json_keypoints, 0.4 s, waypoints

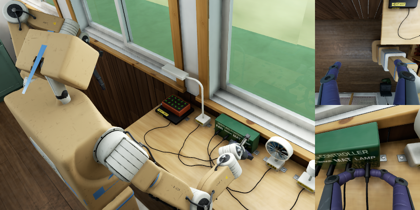R 561 -335 35, 71 14 -69, -4 -97 -24, 8, tips 0 -13 129, 0 12 130. L 277 342 296, 0 0 -100, 0 -100 0, 126, tips 0 75 146, 0 -74 147. Base. Camera -181 -715 1058, 46 59 -66, 71 -69 -13
{"right": {"points": [475.7, -351.4, 117.8, 562.0, -321.0, 38.9, 560.9, -348.6, 32.1], "thumb": [0.0, -12.8, 128.8], "index": [0.0, 12.2, 129.8]}, "left": {"points": [276.8, 341.6, 416.0, 276.8, 268.5, 296.0, 276.6, 414.6, 296.0], "thumb": [0.0, 74.6, 146.0], "index": [0.0, -74.1, 146.5]}, "base": [0.0, 0.0, 0.000]}

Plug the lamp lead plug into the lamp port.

{"right": {"points": [485.9, -351.5, 119.1, 572.4, -325.0, 39.6, 571.6, -344.4, 34.8], "thumb": [0.0, 1.0, 120.1], "index": [0.0, -11.0, 113.0]}, "left": {"points": [277.4, 341.6, 415.9, 277.3, 268.5, 295.9, 277.1, 414.6, 295.8]}, "base": [0.1, 0.1, 0.000]}
